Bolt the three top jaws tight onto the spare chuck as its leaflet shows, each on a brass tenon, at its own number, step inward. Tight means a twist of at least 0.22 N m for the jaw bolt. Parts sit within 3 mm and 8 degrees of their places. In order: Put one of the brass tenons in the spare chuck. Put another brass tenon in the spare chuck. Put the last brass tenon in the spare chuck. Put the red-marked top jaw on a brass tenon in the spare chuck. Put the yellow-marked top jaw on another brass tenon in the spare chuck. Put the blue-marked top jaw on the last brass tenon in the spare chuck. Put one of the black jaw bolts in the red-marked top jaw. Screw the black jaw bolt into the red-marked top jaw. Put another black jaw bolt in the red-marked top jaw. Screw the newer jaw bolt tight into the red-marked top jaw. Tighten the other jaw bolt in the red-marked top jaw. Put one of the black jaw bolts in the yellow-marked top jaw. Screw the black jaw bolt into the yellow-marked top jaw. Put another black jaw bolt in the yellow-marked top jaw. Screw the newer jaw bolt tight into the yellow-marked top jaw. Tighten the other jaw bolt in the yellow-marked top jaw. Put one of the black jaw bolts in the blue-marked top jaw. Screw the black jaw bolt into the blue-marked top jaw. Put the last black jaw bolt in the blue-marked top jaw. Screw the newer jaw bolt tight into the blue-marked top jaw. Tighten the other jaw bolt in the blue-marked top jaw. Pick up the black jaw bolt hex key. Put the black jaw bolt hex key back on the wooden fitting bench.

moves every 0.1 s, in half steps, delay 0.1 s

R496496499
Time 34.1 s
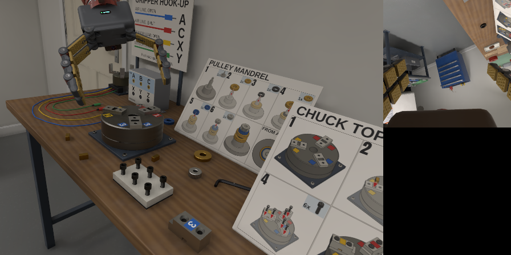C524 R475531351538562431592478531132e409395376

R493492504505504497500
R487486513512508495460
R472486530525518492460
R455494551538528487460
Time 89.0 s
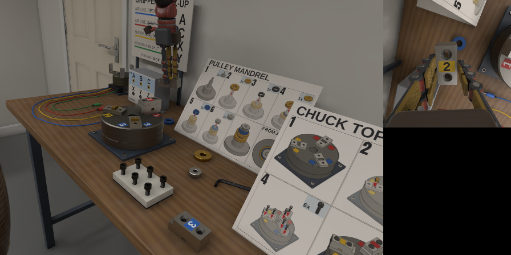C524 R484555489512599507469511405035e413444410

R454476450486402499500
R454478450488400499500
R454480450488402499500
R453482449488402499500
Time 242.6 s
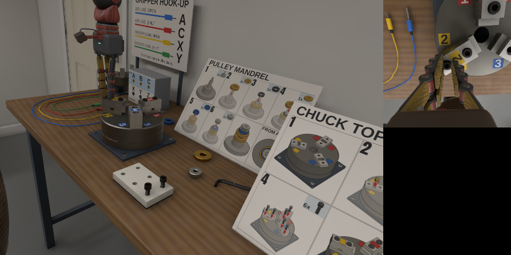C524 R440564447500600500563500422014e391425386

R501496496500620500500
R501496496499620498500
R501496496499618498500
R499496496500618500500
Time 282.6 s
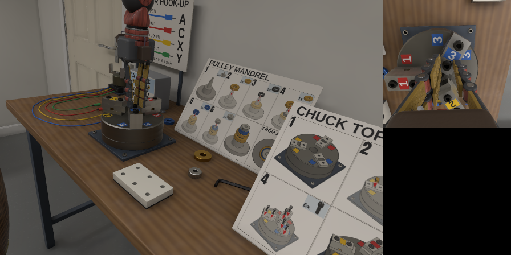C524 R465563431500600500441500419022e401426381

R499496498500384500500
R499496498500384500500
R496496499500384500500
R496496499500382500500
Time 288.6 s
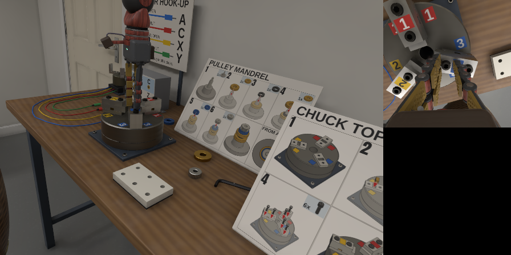C524 R465563431500600500559500419022e402427381

R498496500502380500500
R498498500502380500500
R498498500500382500500
R496498499500382500500
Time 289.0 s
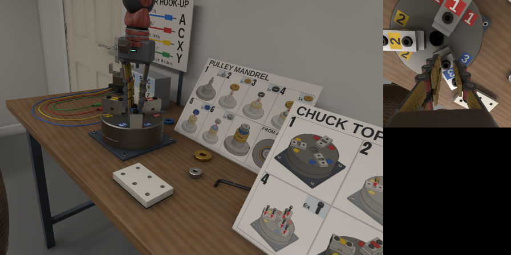C524 R465563431500600500600500506022e402427381

R496496499500380500500
R498496500500380500500
R498496500500380500500
R496498499500380500500
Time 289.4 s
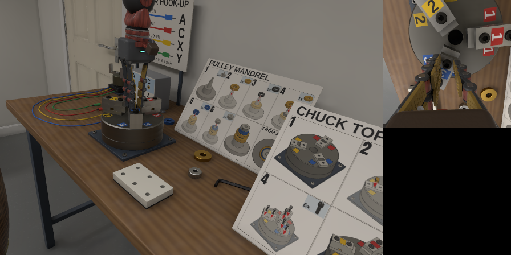C524 R465563431500600500566500575022e402427381

R496498499502382500478
R496496499502382500500
R497496497500388500500
R496496499500430500500
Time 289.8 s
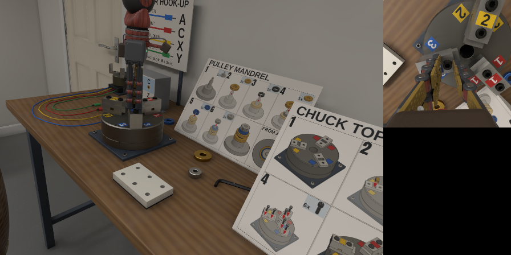C524 R465563431500600500484500599022e402427381

R498498500500476500500
hold
hold
hold
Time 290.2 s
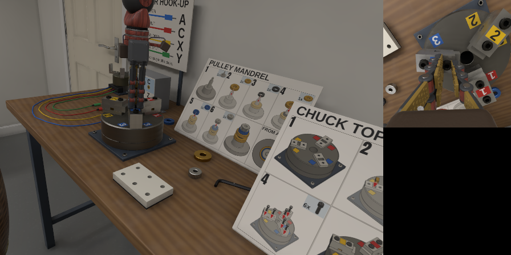C524 R464563431500600500463500593014e402427381

hold
R499496496500550498500
R499496496500600498500
R499498496500620500500
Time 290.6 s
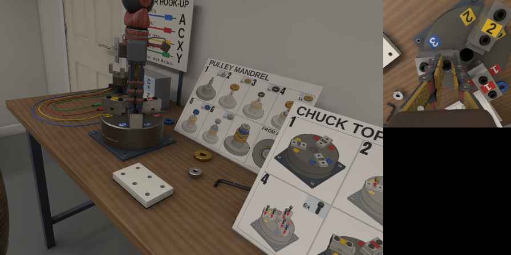C524 R464563431500600501487499599014e402427381

R499498496498622500500
R499498496498622500500
R499498496498620500500
R499498496498622500500
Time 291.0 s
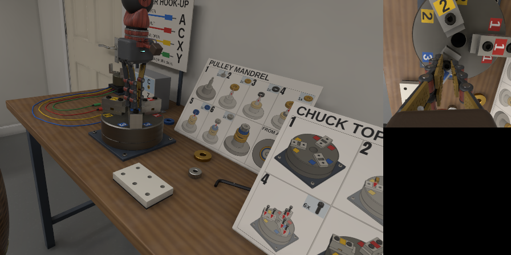C524 R464563431500600501569499572014e402427381

R499498496498622500500
R499498496500622500500
R499498496500622500500
R499498496500622500500
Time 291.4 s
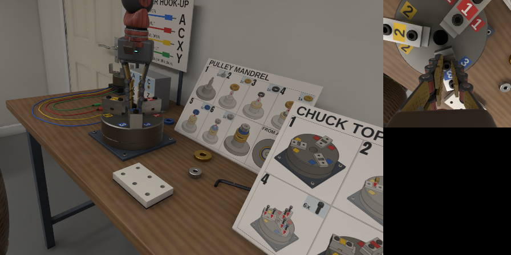C524 R464563431500600501598500480014e402427381

R499498496500622500500
R499498496500622500500
R499498496498622500500
R499498496500620500500
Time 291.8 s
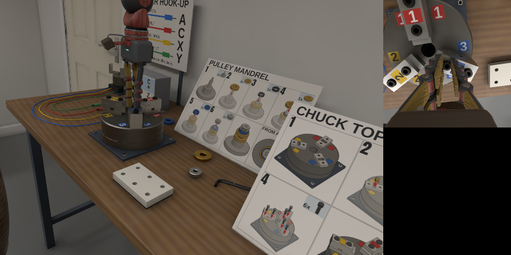C524 R464563431501600500545500411014e402427381

R499498496500620500500
R499498496500622500500
R499498496500622500500
R499498496500622500500
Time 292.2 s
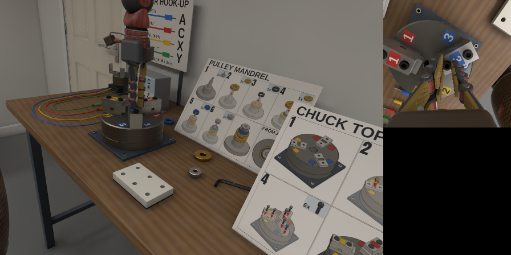C524 R464564431500600500470500405014e402427381

R499498496500622500500
R499498496498622500500
R499498496498622500510
R499498496500622500508
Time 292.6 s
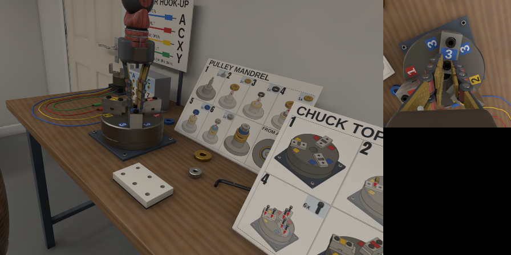C524 R464564431500600500407500464013e402427381

R499498496500606498500
R499496496498522500500
R499496496498432500500
R499498496500390500500
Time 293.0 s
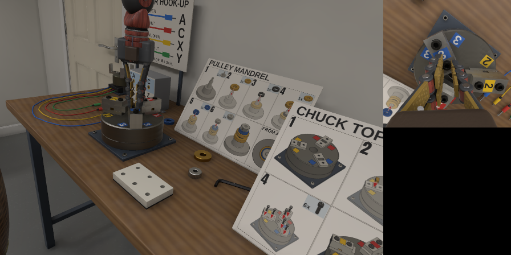C524 R464564431500600500400500493014e402427381

R499498496500382500500
R499498498500380500500
R496498499500380500500
R496498499500380500500
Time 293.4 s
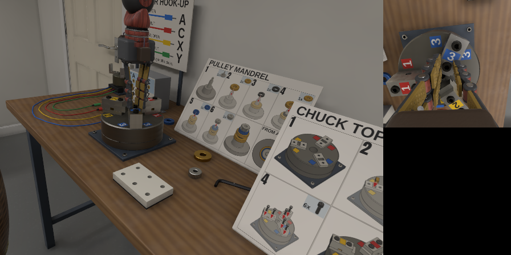C524 R465563431500600500434500425022e402427381

R496498499500380500500
R498498500500382500500
R499498498500382502500
R499498498500380502500
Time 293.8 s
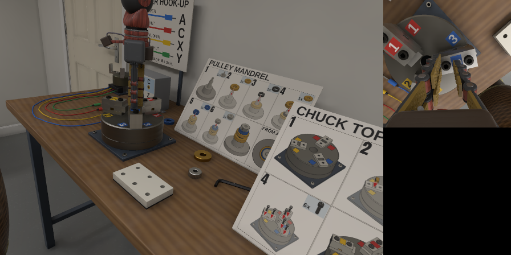C524 R465563431501600500517500402022e401427381

R498498500500380500500
R498498500500380500500
R498496500500380500500
R498496500500382500500
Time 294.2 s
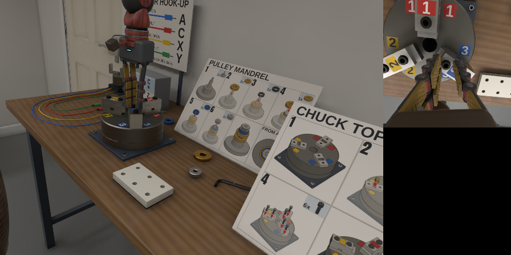C524 R465563431500600500588500453022e402427381

R498496500500382500500
R498496500500380500500
R498496500500380500500
R496496499500380500500
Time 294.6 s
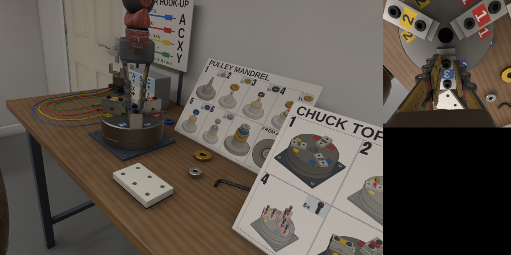C524 R465563431500600500592500539022e402427381

R496496499500382500500
R496496499500382500500
R498496500502380500478
R498498500502380500500
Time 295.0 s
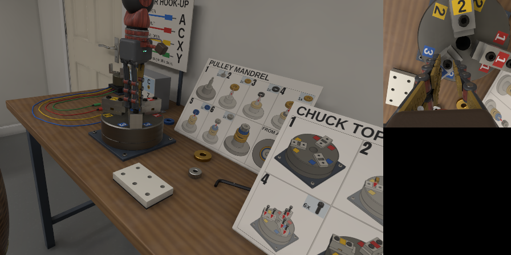C524 R465563431500600500527500596022e402427381

R496498499500390500500
R496496499500430500500
hold
hold
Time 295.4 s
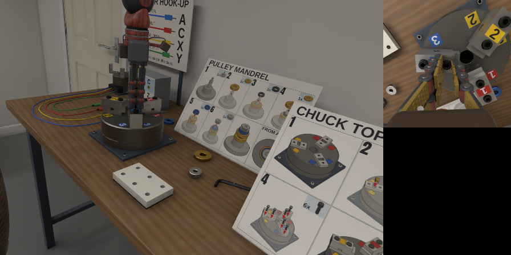C524 R465563432500600500464500593014e402427381

hold
hold
hold
R499496496500550500500
R499496496498600500500
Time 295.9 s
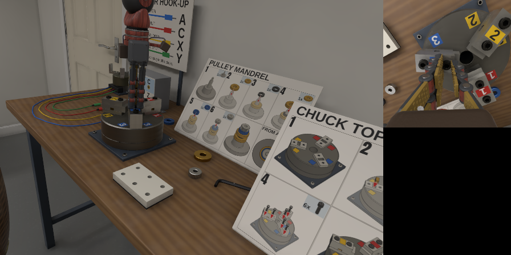C524 R464563432500600500464500593013e402427381

R499496496498620500500
R499496496498620500500
R499496496498622500500
R499496496498622500500
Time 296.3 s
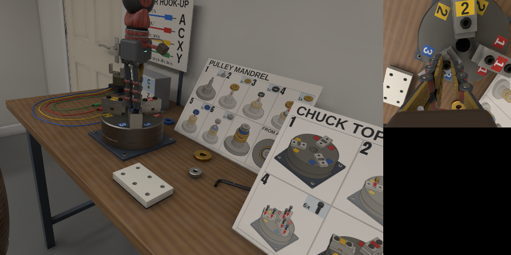C524 R465564431500600500551500586013e402427381

R499496496498622500500
R499496496498622500500
R499496496500622500500
R499496496500622498500
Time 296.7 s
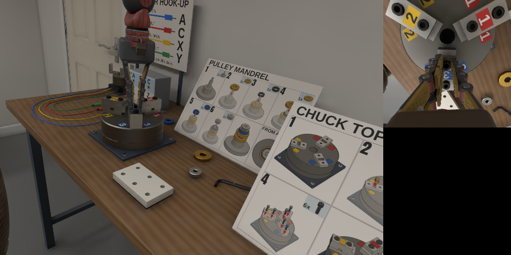C524 R465564431500600500599500513013e402427381

R499496496498622500500
R499496496498620500500
R499496496498620500500
R499496496500622500500
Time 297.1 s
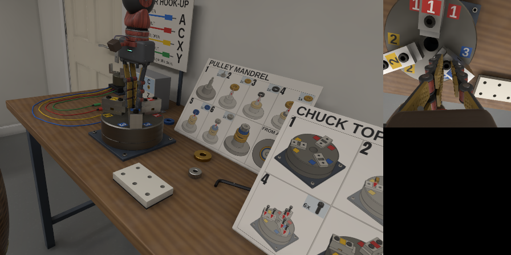C524 R465564431500600500580500440013e402427381

R499496496500622500500
R499496496498622500500
R499496498498622500500
R499496498499622498500
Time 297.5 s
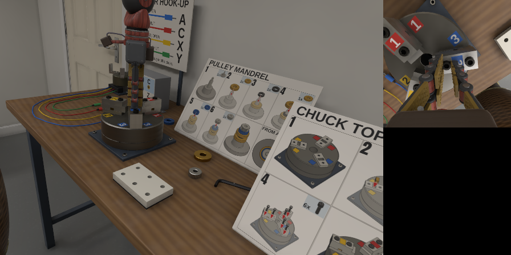C524 R464564431500600500503500400013e402427381

R499496498499622498500
R499496496500622500500
R499496496500622500500
R499496496498622500510
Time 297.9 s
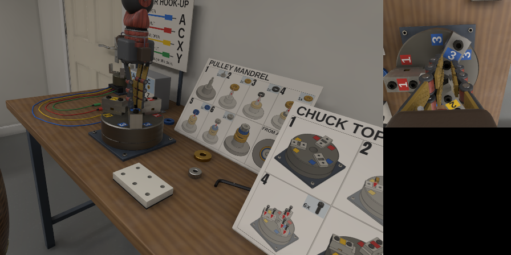C524 R464564431500600500424500435013e402427381

R499496496498622500509
R499496496499606498500
R499496496499522498500
R498498500500432500500
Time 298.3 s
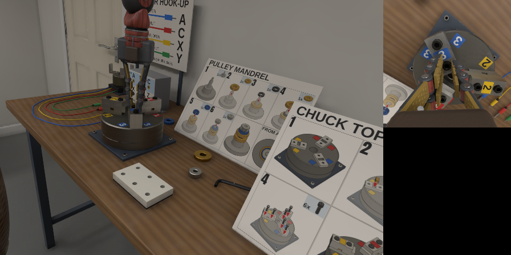C524 R464564431500600500401500515017e402427381

R498498500500390500500
R498498500500382500500
R496498499500380500500
R496498499500380500500
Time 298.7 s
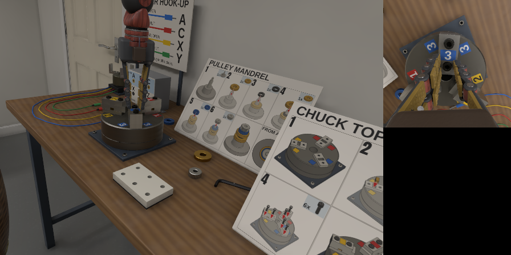C524 R465563431500600500419500442022e402427381

R497498497500380502500
R499498498500380502500
R499498498500380500500
R498498500500382500500
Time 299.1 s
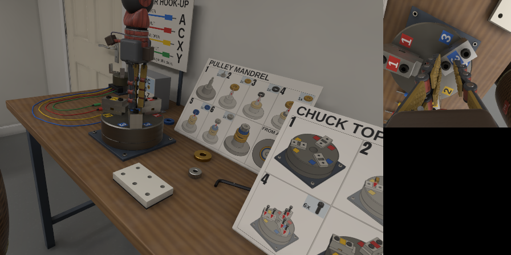C524 R465563431500600500484500401022e402427381

R496498499500382502500
R498496500500380502500
R499496498500380500500
R498498500502380500500
